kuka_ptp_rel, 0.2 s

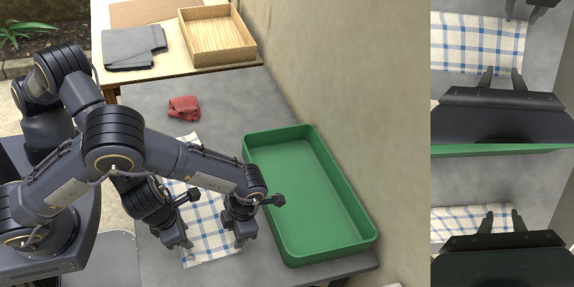R joints -4 44 -14 85 -11 54 -3, 519 -253 866, -7 4 -100, 6 -100 -4, 41. L joints -64 68 -7 75 -31 51 83, 395 -233 878, 36 6 -93, 8 -100 -4, 41. Torso joints 504. Base. Camera 356 -705 1714, 16 67 -73, 97 -23 0

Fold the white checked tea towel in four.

L: PTP_REL {A1 -1.73, A2 3.60, A3 -0.71, A4 -4.49, A5 -0.29, A6 1.18, A7 1.40}
